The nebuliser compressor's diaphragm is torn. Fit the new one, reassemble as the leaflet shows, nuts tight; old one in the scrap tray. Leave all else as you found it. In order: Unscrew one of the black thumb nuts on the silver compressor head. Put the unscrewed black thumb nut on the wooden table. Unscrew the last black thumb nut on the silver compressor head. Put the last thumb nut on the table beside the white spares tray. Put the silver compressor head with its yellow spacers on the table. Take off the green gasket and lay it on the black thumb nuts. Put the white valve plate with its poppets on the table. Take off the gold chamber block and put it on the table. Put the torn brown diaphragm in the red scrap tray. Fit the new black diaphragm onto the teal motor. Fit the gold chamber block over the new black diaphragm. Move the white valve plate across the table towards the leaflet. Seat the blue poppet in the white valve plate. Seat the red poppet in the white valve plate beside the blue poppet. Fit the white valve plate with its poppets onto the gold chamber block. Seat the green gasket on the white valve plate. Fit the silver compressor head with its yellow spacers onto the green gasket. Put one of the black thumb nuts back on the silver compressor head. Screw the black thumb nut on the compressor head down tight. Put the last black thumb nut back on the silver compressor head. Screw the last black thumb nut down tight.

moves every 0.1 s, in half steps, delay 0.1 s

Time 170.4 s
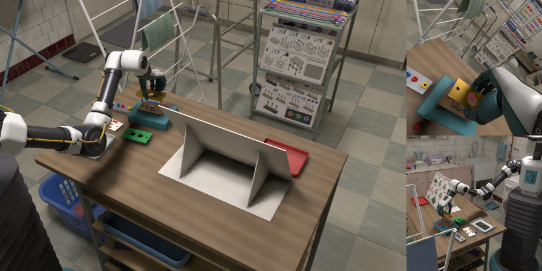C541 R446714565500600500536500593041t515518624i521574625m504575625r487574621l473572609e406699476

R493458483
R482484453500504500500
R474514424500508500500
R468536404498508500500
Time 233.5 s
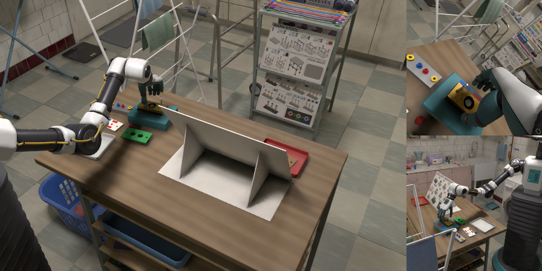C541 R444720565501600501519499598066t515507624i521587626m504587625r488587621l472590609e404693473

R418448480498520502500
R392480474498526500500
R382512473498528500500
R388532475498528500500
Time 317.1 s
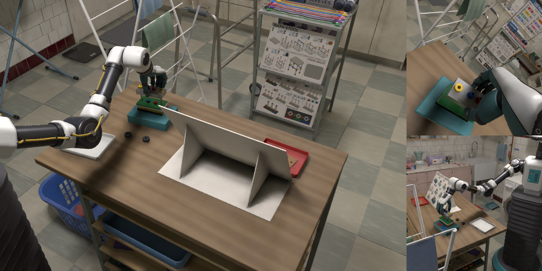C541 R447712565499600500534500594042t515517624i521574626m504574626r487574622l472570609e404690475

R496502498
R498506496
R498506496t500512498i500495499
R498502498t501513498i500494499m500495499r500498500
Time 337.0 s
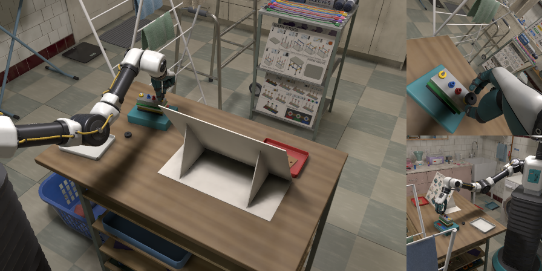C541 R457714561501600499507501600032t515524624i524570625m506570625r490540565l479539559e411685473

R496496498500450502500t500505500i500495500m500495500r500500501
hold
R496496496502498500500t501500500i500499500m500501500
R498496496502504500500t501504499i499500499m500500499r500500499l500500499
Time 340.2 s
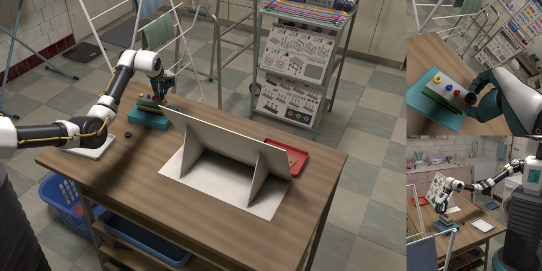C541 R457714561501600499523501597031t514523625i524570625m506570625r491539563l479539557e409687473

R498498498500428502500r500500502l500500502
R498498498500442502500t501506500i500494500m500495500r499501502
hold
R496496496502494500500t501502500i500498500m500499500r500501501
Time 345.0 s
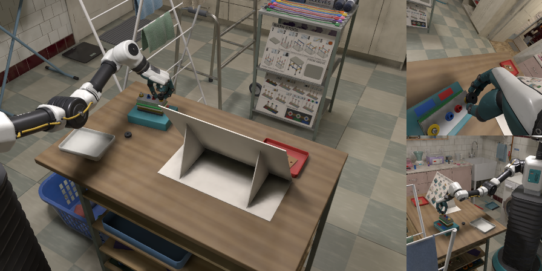C541 R457715561499600500600501506020t513529624i523563625m506564624r490541557l478541552e394680488

R498494498500500498500t501497500i500503500m500503500
R498494498500492500500t501496500i500504500m500504500
R498492498500470500500
R498492496500442500500i500503500r500500502l501500502
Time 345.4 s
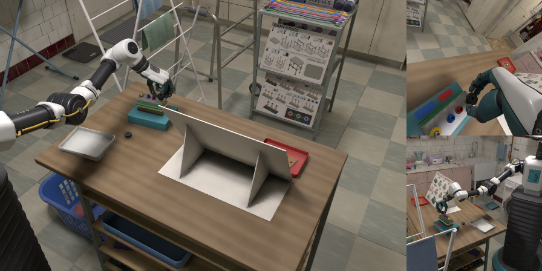C541 R457714561500600500600500507027t513525624i524567625m506568624r490540558l478540553e393678489

R498492494500424500500t501499500r500499503
R498494496500408500500i500502501m500501501r500501504
R498496498500392500500r500500503l500500502
R498496498502386500500m500501501
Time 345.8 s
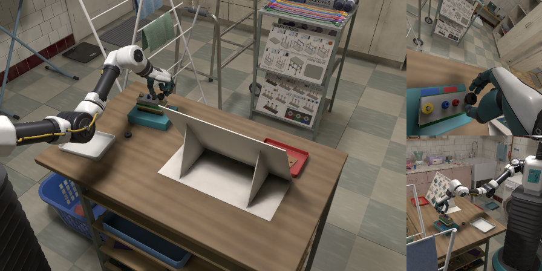C541 R457714561500600499580501560031t514524624i524570625m506570625r490540561l479540555e399688480

R498496498502390502500r500500502l500500502
R498496498502400502500r500500502l500500502
R498496498502414502500r500500502
R498498498502426502500r500500502l500500502
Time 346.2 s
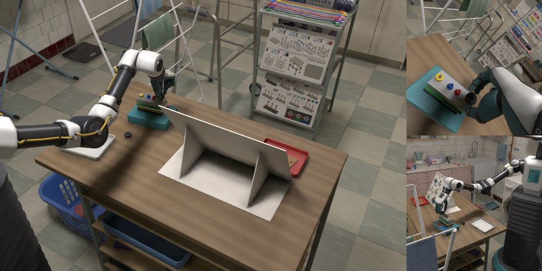C541 R457714561501600499517500598031t514524624i524570626m506570625r490540564l478540557e410687473

R498498498500432502500t501502501i500495500m500496500l501499502
R496496498500456500500t501504501i500494500m500495500
R496494496502484500500m500495500
R496496494500500500500t500502499i500498499m500499499
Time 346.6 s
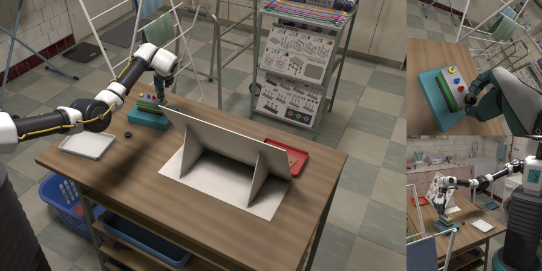C541 R457715561500600500479500598026t515525625i524565626m506566625r490540566l479539560e413675478

Rt500506498i500498499m500499499r500501499l500500499
R496496498500502500500t500502499i500499500r500501500l500501500
Rt500506499i500497500m500497500
Rt501510498i499495499m500496499r500500497l500500498
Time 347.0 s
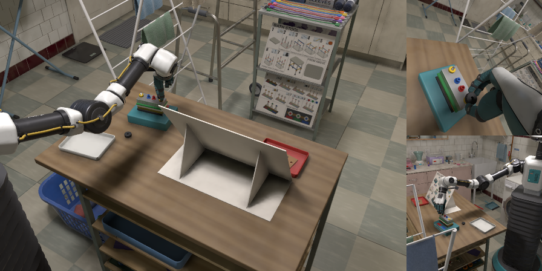C541 R457715561500600500480500598023t515526624i524564625m506565625r490541565l479539559e413675477

Rt501513497i499494498m500495498l500500497
R498496498500502500500
R498496498500526500500m500496499r500500497l501501498
R498496498500558500500t501511498i499496499m500497500l501501498
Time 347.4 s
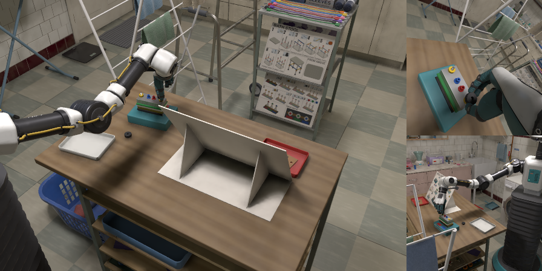C541 R457715561500600499482500598020t515527624i524562625m507563624r490540562l479540557e413676477

R496496496500580498500t501513497r500500497l501501498
R496496498500592498500t502514497i499495499m499496499r500500497l500500498
R496498498500602500500t502512497l500500498
R498498500500610500500t503508498i499496499m500497499r499501498l500500498
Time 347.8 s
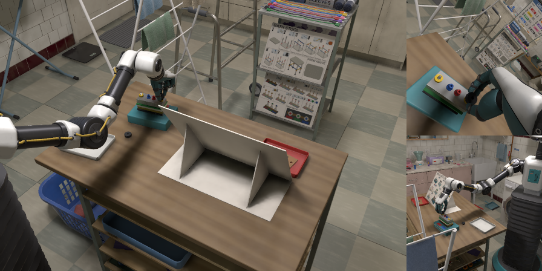C541 R457715561500600499538501593020t514528624i524563625m506563625r491540559l479540554e409687473

R498498500500618498500t503506499i500498499m500498499
R498496498500612498500t503504499m500499499r499502500
R496496498500596498500t502504499i500499500r500501501l500500501
R498496498500584498500t502505499r500500502l500500502
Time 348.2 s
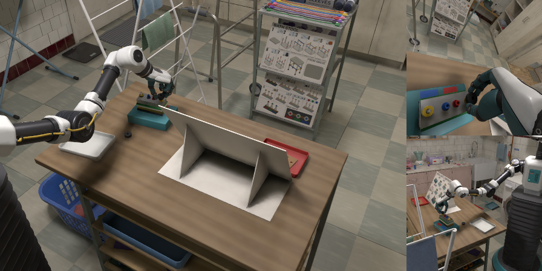C541 R457715561499600500592501540021t514528624i524563625m506564625r490542558l479541552e398688481

R496496498498570498500t501504500r500500501l500500501
R496494498498540498500t500501500i500500499m500499500r500500499l500500499
R496494496500512498500t500498500i500502500m500501500
R498494496500498498500t500496500i500504500m500503500
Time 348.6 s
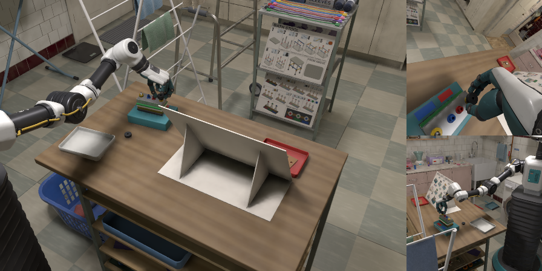C541 R457715561500600500600500503022t514527625i524563625m506565625r490542558l478541553e393677490

R498494496500488500500t500495500i500505500m500504500
R498492496500462500500
R498494496500436500500t501499500i500503500m500502500r500500502l500500502
R500494496500420500500i500502500m500501500r500500504l500500503
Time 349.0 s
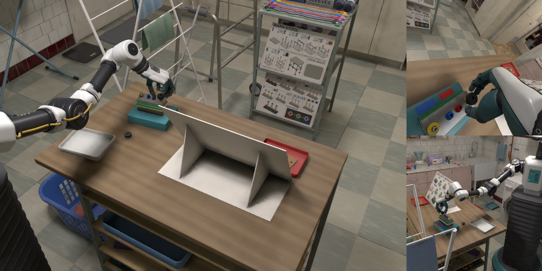C541 R457714561500600500598500521031t514523625i524568625m506569625r490542558l478541552e394681488

R500494498500402500500m500501500r500499503l501499503
R498494498502388500500r500500502l500500502
R496494498502388502500r500500502l500500502
R498496498502390502500r500500502l500500502
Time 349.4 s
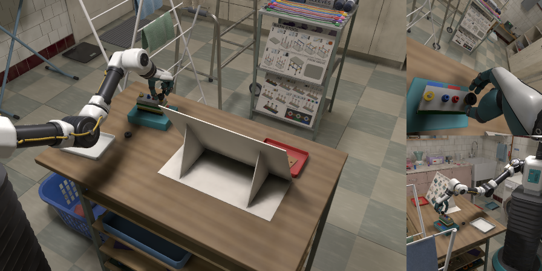C541 R457714561500600499561500579032t515523625i524570625m506570625r490541562l478540556e402690477

R498496498502402502500r500500502
R498498498502416502500r500500502l501500501
R498498498500426502500r500500502l501500501
R498498498500436502500t500506500i500496500m500496500r500499502l501499502
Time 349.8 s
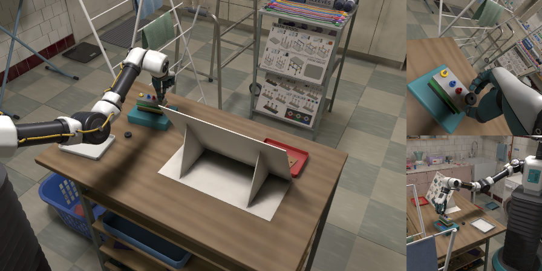C541 R457715561500600499500501600032t515523625i524570625m506570625r490541564l478540558e412683474

R496494496502462500500
R496494494502488500500i500496500m500496500
R496496496500502500500t500503499i499500500m501500500
R498496498500514500500t501507498i499499500m500499499r500500499l500500499
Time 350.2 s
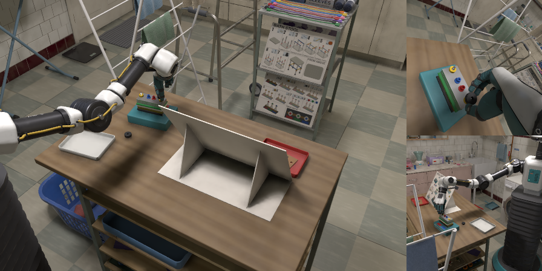C541 R457715561500600500478500598024t515527625i524566625m506566625r490540566l479539560e414675478

R496496498500540500500t501511497i499497499m500497499r500500497l500500497
R496496498500564500500t501513497i500496499m499496499l501500497
R494496498500580500500t502513497i500495499m500496499r500500497
R494496500500592498500m500496499r500500497l501501497
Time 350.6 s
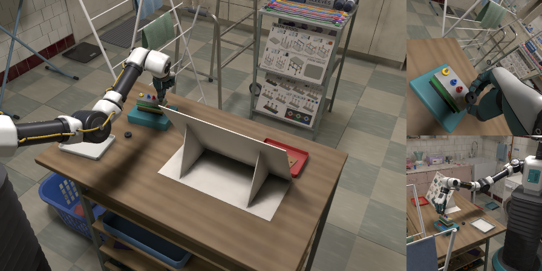C541 R457715561500600499509501600020t513529624i524565625m506564624r490540563l479539557e412682474

R494496500500602498500i499494499
R496496500502610498500r500500497l500500498
R496496502500616498500t504512497r500500497l500500498
R496496502500610498500l500500498
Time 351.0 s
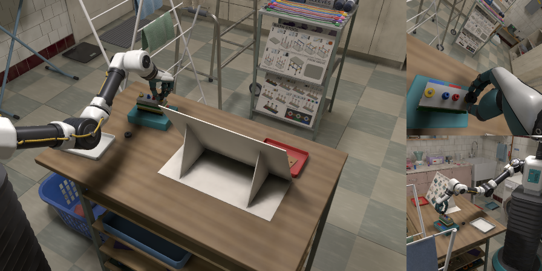C541 R457715560500600500573500569020t513529624i524564625m506563624r490540560l479540554e404690475

R496494500500594498500
R496496500500584498500i499496499r500501498l500501499
R496494500500564498500t503507498i500498499m500498499r500501499
Rt500501500i500499500m500499500r500500501l500500501
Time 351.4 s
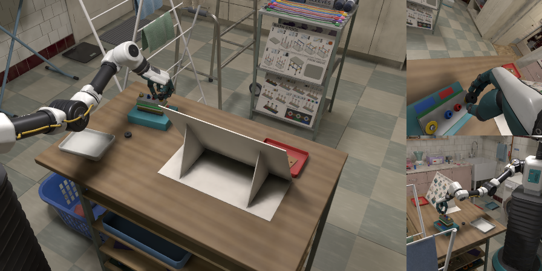C541 R457715561499600500599501511020t513529624i523564625m506563624r490540557l479540552e394682487

R498494500t500498500i500502500m500502500l500499501
R498494500500498500500t501496500i500504500m500504500
R498492498500482500500t501496500i500505500m500505500
R498492496500456500500i500503500m500503500
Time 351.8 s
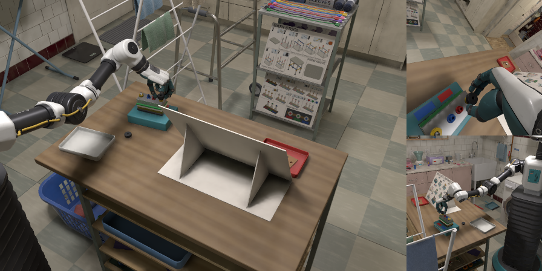C541 R457715561500600500600500505026t513526624i524567625m506567625r491540559l478540553e393677490

R498494494500434500500t501498500r500500502l501500502
R498492496500416500500i500501500m500501500r500499503l501499502
R498492498500398500500r500500502l501498503
R498494498502386500500t501500500r500500502l500500502
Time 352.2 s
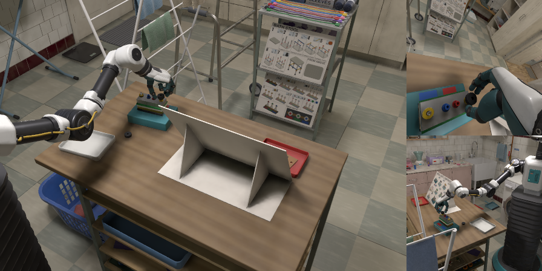C541 R457714561500600499585501552031t514523624i524570625m506569625r491539561l479539555e397687482

R498496498502388502500r500500502l500500502
R498498498502394502500m500501500l500500502
R498498498502406502500r500500502
R498498498502420502500l500500502
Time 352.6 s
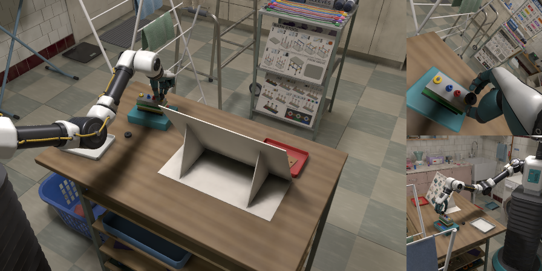C541 R457714561501600499525501597032t515523624i524570625m506570625r491539563l479538557e409688473

R498496498500428502500r499500502
R496496498500440502500t500505500i500496500m500496500r499501502
Rl500501501
R498496496502492500500i500496500
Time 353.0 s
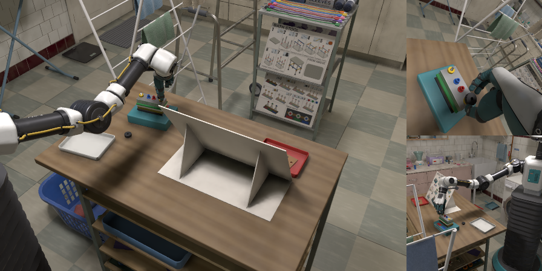C541 R457715561500600499479501598028t515525624i524568625m506568625r490540566l479538559e413676477

R498496496502504500500t500501500i500501500m500501500
R498496496500516500500t501505499i500499500m500499500r500500499l500500499
R498498496500544500500t501510498i499497499m500497499r500500497l501500497
R496498498500568498500t501512497i499495499m500495499
